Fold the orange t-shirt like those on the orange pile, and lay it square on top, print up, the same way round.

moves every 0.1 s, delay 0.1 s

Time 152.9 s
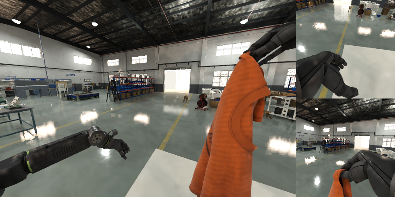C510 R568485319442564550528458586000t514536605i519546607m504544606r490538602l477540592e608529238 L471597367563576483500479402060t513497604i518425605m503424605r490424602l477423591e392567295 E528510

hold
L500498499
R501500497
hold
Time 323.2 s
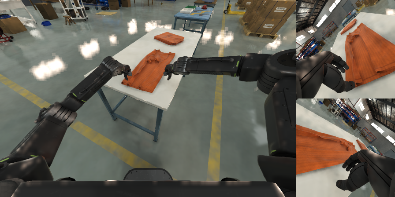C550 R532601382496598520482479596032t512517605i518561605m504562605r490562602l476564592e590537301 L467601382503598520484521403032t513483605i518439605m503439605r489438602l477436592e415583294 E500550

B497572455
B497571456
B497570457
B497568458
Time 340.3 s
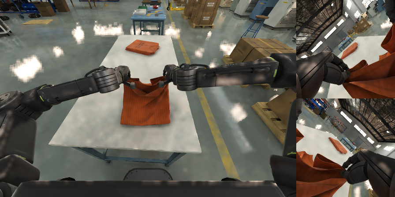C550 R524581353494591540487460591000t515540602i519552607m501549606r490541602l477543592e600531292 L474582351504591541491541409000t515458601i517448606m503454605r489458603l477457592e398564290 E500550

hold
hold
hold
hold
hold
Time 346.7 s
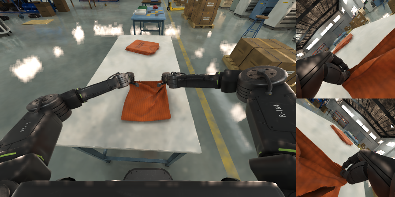C550 R528617386497594533490467594000t515540602i519552607m501549606r490541602l477543592e584551305 L472617386503594533490533406000t515458601i517448606m503454605r489458603l477457592e414575297 E500550

R501515506495500500500 L500515506494500501500
R501510504496500500500 L500510504
L500504501
hold
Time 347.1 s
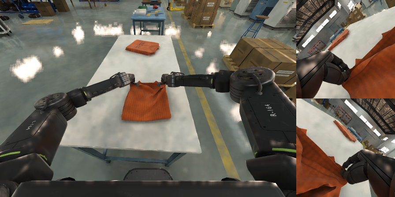C550 R528623389497596526489473596000t515540602i519552607m501549606r490541602l477543592e580553306 L472623389502596526490526404000t515458601i517448606m503454605r489458603l477457592e418575299 E500550

hold
hold
R500505502495500499500 L500505502495499500500
R499509506491500498500 L500509505490499500500t503475483
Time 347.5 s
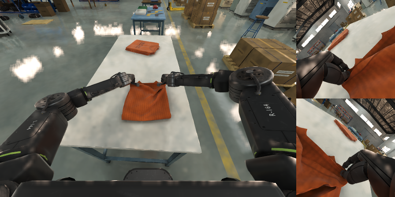C550 R528623389497597526490474596000t515540602i519552607m501549606r490541602l477543592e580553306 L472623389502596526490526404000t515458601i517448606m503454605r489458603l477457592e418575299 E500550

R499508509491500498500t501520489i498480492m503491495r500503501l500502500 L500508507490499500500t501483490i499520492m501506497r500497500l500497500
R499503509494500499500t499504498i498489496m502496497r500506501l500505500 L500503508494500501500t499499499i500511496m501501499r500495500l500496500
R500499509t497486503i498502499m502505499r500512501l500512500 L500499509496500501500t498516503i501498499m501492500r500489500l500490500
R501497509498500500500t496490503i497497499m500500499r500506500l500505500 L501497509t498513503i502503499m501497500r500494500l500495500
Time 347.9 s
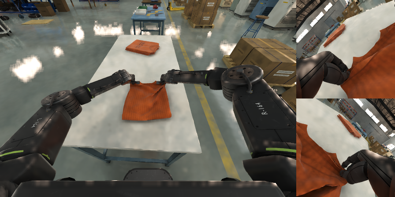C550 R528626391499599516489484598000t517539602i522552607m503550606r490544602l477545592e574552308 L472626391502599516491516402000t514459601i515448606m503454605r489456603l477455592e423574301 E500550

R501497510t496484502i498504499m500506499r500507499l500506500 L501496510t498518503i501496499m500492500r500492500l501494500
R501495508t498485501i499509500m500510500r500510499l500508500 L501495509t499515501i501491500m500490500r500492499l499489500
R499489502i499511500m500510500r500511500 L500490502i500489500m500490500r500492500l499489500
R500483494501501500500t500494500i500507500l501508500 L500484494501500500500r500492500l500491500e493492500
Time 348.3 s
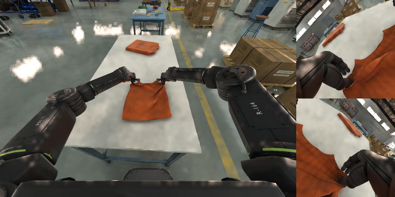C550 R528625395499599514489486598019t512523605i517554605m503555605r490554602l476555592e570553309 L472625395501599514491514401019t513477604i518446605m503445605r489446602l477445592e427573303 E500550

R500479488502501500500l501506500 L499479488502500500500e486491498
R499479486502500500500 L499478486e485491497
R499479486502500500500t501500500 L500478487502500499500e486493496
R499480487 L500481488e488492497
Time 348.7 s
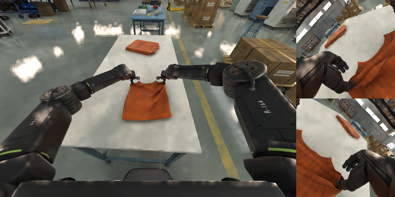C550 R528619393499599516490484598032t512517605i517561605m503561605r490562602l477563592e574548308 L472619392501599516491516402032t512483604i517438605m504439605r489438602l477437592e422570303 E500550

R500486491501500500500 L500486491501500500500e493496498
Le498498500
hold
hold
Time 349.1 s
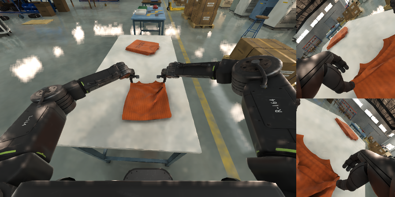C550 R528614390499598518489482598032t513517605i517561605m503561605r490562602l477564592e577545307 L473614389502598517491517402032t512483604i517438605m504439605r489438602l477437592e419568302 E500550

hold
hold
R497499486502495501500
R492499473505490502500
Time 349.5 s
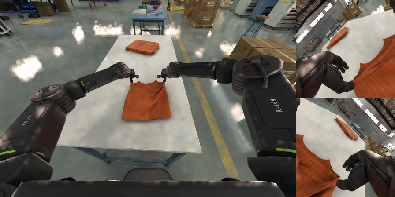C550 R528613390499598517489483598032t513517605i517561605m503561605r490562602l477564592e577544307 L472613389501599517491517402032t512483604i517438605m504439605r489438602l477437592e419568302 E500550

R489499464507487502500
R488499462507486502500e526504489
R489500462506485502500e524505489
R488500463506485503500e524508488
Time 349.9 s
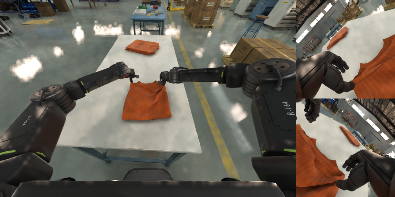C550 R525613380494597524477475594032t513517605i517561605m503561605r490562602l477564592e586545304 L472613389501599517491517402032t512483604i517438605m504439605r489438602l477437592e419568302 E500550

R489502466506485503500e521511489
R490505470506486503500
R492510479504490502500
R494515487
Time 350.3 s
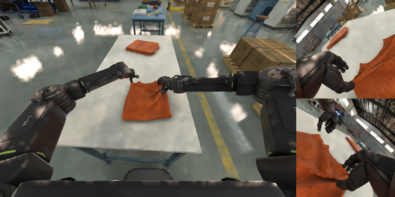C550 R521614369487595530462467586032t513517605i517561605m503561605r490562602l477564592e594548299 L472614389502599517491517402032t512483604i517438605m504439605r489438602l477437592e419568302 E500550

R495517496
R496518501
R496514506
R496510509
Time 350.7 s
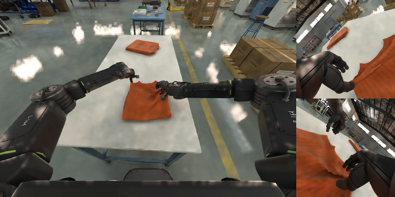C550 R519620366484594530458466584032t513517605i517561605m503561605r490562602l477564592e595554299 L472614389501599517491517402032t512483604i517438605m504439605r489438602l477437592e419568302 E500550

R495504512
R494502514
R494501514
R495500515
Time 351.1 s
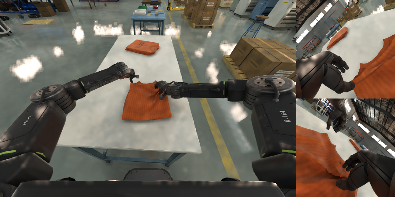C550 R517622370484594530458466584032t513517605i517561605m503561605r490562602l477564592e591556301 L472614389501599517491517402032t512483604i517438605m504439605r489438602l477437592e419568302 E500550

R495500514
R494500514e484498508
R494500514
R495500515
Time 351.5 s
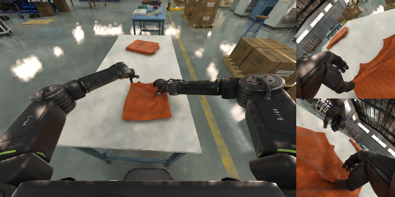C550 R515623376484594530458466584032t513517605i517561605m503561605r490562602l477564592e587556303 L472614389501599517491517402032t512483604i517438605m504439605r489438602l477437592e419568302 E500550

R496500515
R496500514
R496500514
R496500514
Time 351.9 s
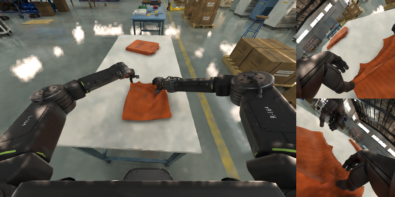C550 R513623381484594530458466584032t513517605i517561605m503561605r490562602l477564592e582556305 L472614389501599517491517402032t512483604i517438605m504439605r489438602l477437592e419568302 E500550

R496500514
R497500514
R497500514
R497500514
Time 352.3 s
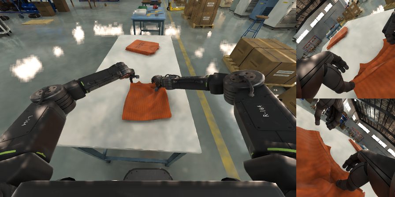C550 R512624387484594530458466584032t513517605i517561605m503561605r490562602l477564592e577556307 L472614389501599517491517402032t512483604i517438605m504439605r489438602l477437592e419568302 E500550

R496500514
R496499514
R497498513
R498495511
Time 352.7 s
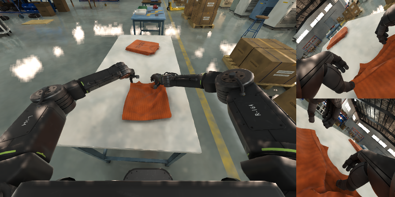C550 R511624392484594530458466584032t513517605i517561605m503561605r490562602l477564592e571556309 L472614389501599517491517402032t512483604i517438605m504439605r489438602l477437592e419568302 E500550

R501491508
R503486505 L500499499
R505483501
R506481499
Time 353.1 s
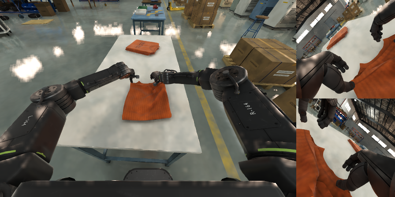C550 R510622396484594530458466584032t513517605i517561605m503561605r490562602l477564592e567554310 L473614389501599517491517402032t512483604i517438605m504439605r489438602l477437592e419568302 E500550

R506480498
R506480498
R505486498
hold
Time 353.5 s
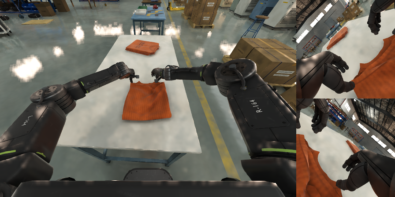C550 R512615396484594531458466584032t513517605i517561605m503561605r490562602l477564592e569548309 L472614389501599517491517402032t512483604i517438605m504439605r489438602l477437592e419568302 E500550

hold
hold
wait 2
R500500497
hold
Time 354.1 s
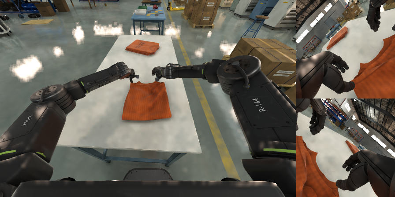C550 R513613396484594531458466584032t513517605i517561605m503561605r490562602l477564592e569546309 L472614389502599517491517402032t512483604i517438605m504439605r489438602l477437592e419568302 E500550

hold
hold
R505502497495503498500t500499500i500502500m500502500r500502500l500501500 L501502501497501500500t500502500i500498500m500498500r500498500l500498500
R510503497490507496500t500498500r500503500l500502500e467474503 L502504503494502501500t500503500i500497500m500497500r500497500l500497500
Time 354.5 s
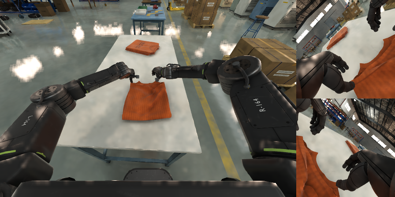C550 R513614396484594531458466584032t513517605i517561605m503561605r490562602l477564592e569546309 L472614389501599517491517402032t512483604i517438605m504439605r489438602l477437592e419568302 E500550

R514502499488509495500t500497500i500503500m500503500r500503500l500503500e466475502 L502505505492502501500m500497500l500497500
R515500500489509495500 L502504504492502501500
R514501499489508495500t500497500i500503500m500503500r500503500l500503500 L502504504492502501500t500502500i500498500m500497500r500498500l500497500
R514503496487509495500 L503504505491502501500
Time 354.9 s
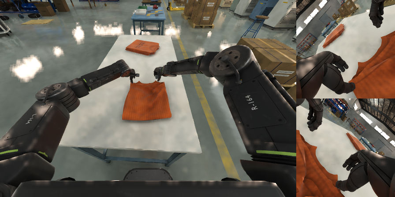C550 R518615396491598520465478591037t513514605i517564605m503564605r490565602l477567592e561539309 L473616391501600509488509401038t512486604i518436605m504436605r489435602l477434592e423567304 E500550

R514505496485509495500t500497500i500503500m500503500r500503500l500503500e505524503 L503505505491502501500t501503500i500497500m500497500r500497500l500497499
R513506497485510495500e500527503 L503506505491502501500
R512508498486509496500 L502508503492502501500l500499500
R509510498489506497500 L502509502494501501500t500501500
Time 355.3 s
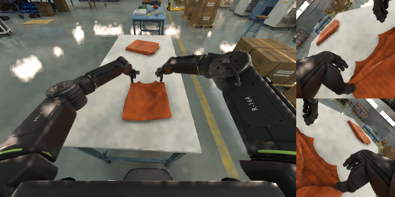C550 R522617395499600504474496597043t512512605i517567605m503567605r490568602l477570592e562544310 L474618393500600497486497401043t513488604i518433605m504432605r489432602l477430592e430566306 E500550

R505512498492503498500 L502511500495500501500
R502514499495502498500 L501512499496500501500
R500514499495502499500 L501513498497500501500
R499515499495502499500 L500512498497500501500
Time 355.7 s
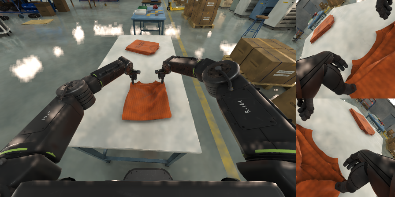C550 R525621395502600492480508598044t512511605i518568605m503568605r490568602l477570592e559551310 L474622393499599490485490402044t513489604i518432605m504432605r489432602l477430592e437567307 E500550

R499514498496502499500 L500511498497500501500
R500512497 L500510498
R500509497 L501509498
R501507497500500500500 L501507498
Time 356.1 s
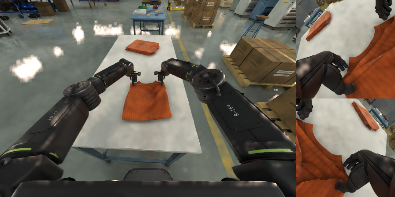C550 R524626395502599486482514597044t512511605i518568605m503568605r490568602l477570592e553558310 L474626393498599486485486402044t513489604i518432605m504432605r489432602l477430592e442568308 E500550

R500506497 L500505498
hold
hold
hold
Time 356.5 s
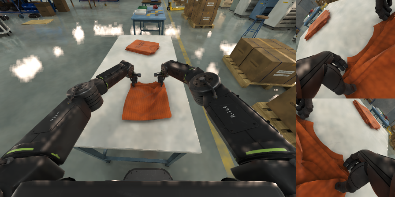C550 R524629395502599486482514597044t512511605i518568605m503568605r490568602l477570592e551561310 L474629393498599486485486402045t513489604i518432605m504432605r489432602l477430592e443569308 E500550

R501499497 L500499497
hold
Rt500499499
R501498496
hold
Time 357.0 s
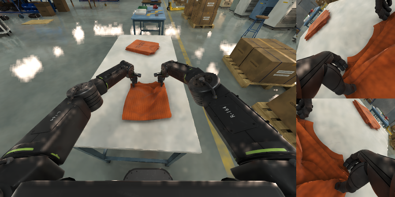C550 R524629395502599486482514597044t512511605i518568605m503568605r490568602l477570592e551561310 L474629393498599486485486402045t513489604i518432605m504432605r489432602l477430592e443570307 E500550

L500499498
hold
Rt500500501 Lt500501501
hold
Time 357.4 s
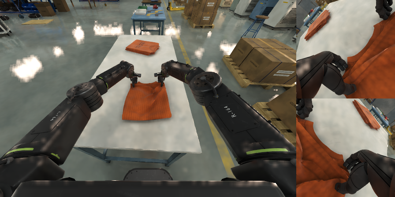C550 R524629395502599486482514597045t512510604i518568605m503568605r490568602l477570592e552560310 L474629393498599486485486402045t513490604i518432605m504432605r489432602l477430592e443570307 E500550

R501499499t500496500i500505500m500505500r500505500l500504499 L499499499t500505500i500495500m500495500r500495500l500495500
R502499501t500496500 L499499500t500505500
R502500502 L498500501501500500500t500505500
R501502500e472520495 L498502501t500504500
R501503498e477516495 L498503500
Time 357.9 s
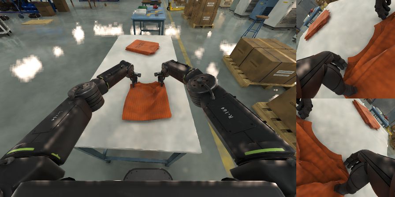C550 R525629396502599486482514597053t512506604i518572605m503572605r490573602l477574591e548563309 L474629394498599486485486402054t512494605i518428605m503428605r489427602l477425592e444569308 E500550

R501505495e493508498 L499504498t500503499i500501500r500501500l500501500
R501504494e506501501 L500503497t500494500i500504500m500502500r500506500l500506500
Re508499502 Lt500499500i500499500m500500501r501500500l500502500
Lt500496500i500502500m500501500r500501500
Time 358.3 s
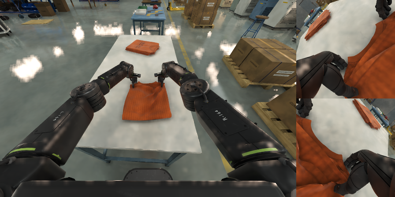C550 R525630397502599486482514597054t512506605i518573605m503573605r490573602l477574591e544566309 L474630395498599487485487402056t513497604i518428605m503427605r489429602l477428593e446570308 E500550

Lt500491500i500505500m500503500r500504500l500503499
Ri500499500 Lt500489500i500507500
Rt501500500m501500500 Lt500493500i500505500m500503500r500505500l500505500
Ri500499500 Li500503500m500503500r500505500l500504500
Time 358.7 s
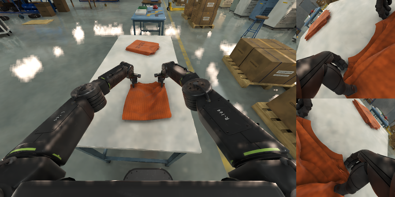C550 R525631397502599487482514597054t512506605i518573605m503573605r490573602l477574591e546566309 L474631395498599487485487402046t513490605i518433605m503430605r489433602l477432592e446570308 E500550

Li500502500m500504500r500505500l500504500
Rm500500501 Lt500498500l500503500
Ri500498501 Lr500503500l500502500
Rt500503500i500497500m500499500r500496500l500496500 Lr500501500
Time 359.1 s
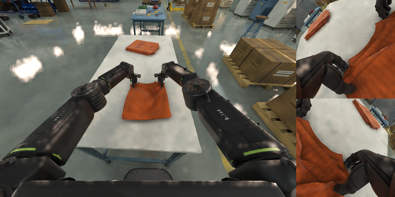C550 R525631397502599487482513597054t513506604i518573605m504573605r490573602l477574591e545566309 L474631395498599487485486402042t513489605i517436605m503434605r489438602l477437592e447570308 E500550

Rt500510500i500494500m500497500r500494500l500495500 L500500497t500500499i500498500m500498500r500496500l500497500
Rt501521497i500488499m500494499 Lt500501500i500496500r500493500l500494500
R501500495t503533492i499482498m500490499r500496500l500497500 L499501496i500496500m500497500r500492500l500494500
R501500494t503533489i499481496m500488498r500495500l500495500 L499501495t500498500i500499500m500501500r500497500
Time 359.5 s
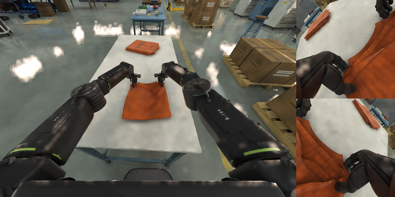C550 R525631397502599487482514597042t513514604i518568605m504570605r490568602l477569591e546566309 L474631395498599487485486402043t513489604i518435605m503433605r489436602l477435592e446570308 E500550

Rt502519494i500488498m500490499r500492500l500492500 Ll500499500
R501500494t500506498i500495499m500494499 L499501495m500501500r500504500l500503500
Rt499495502i500500501m500499500r500498500l500498500 L499501495t501489499i500506500m500502500r500506500l500505500
R501500494t498486504i500505501m500501501r500501500l500502500 Lt502477495i500512498m500505499
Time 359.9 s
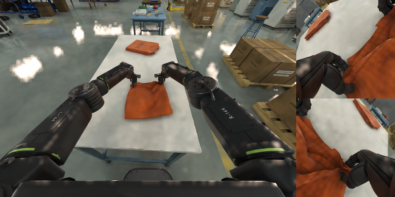C550 R525631396502599486482514597010t515535599i517555604m504560604r490561602l477562591e550564310 L474631394498599487485487402042t513488604i518433605m503434605r489433602l477432592e444570308 E500550

R501500494t498483504i501506501m500502501r500502500 L500500495t503465488i500519496m500509498r500504500l500503500
Rt498486504i501504501m499499501r500499500l500500501 L500500495t504466486i500519495m500511498r500504500l500504500
R501500495t499489503i500501501l500499500 Lt502480492m500509499r500506500l500506500
R501500495t500497501m500499500r500496500l500496500 L499501496t501491497i499511497r500506500l500507500
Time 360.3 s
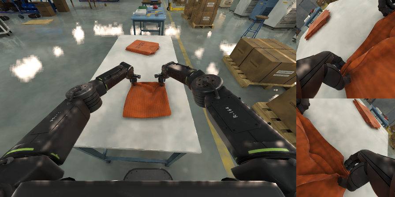C550 R525631395503599486482514597027t513521603i518561605m504562605r489562602l477564592e553562310 L474630393498599487485487402007t514463598i518445604m503442603r489439602l477437592e441571307 E500550

R501500495t501509498i500495499m500498499r500494500l500494500 L499501495t500497500i499510498r500506500l500506500
R500500495t502522494i500489497m500495498 Lt500499501i499509499m500503500r500505500l500505500
R500500495t504532488i500484495m500492498 L499501495t500501502i500507499m500502500
R501500495t504532484i499484494m501491497r500498500l500498500 Lt500498500i499509498m500503500r500503500l500503500
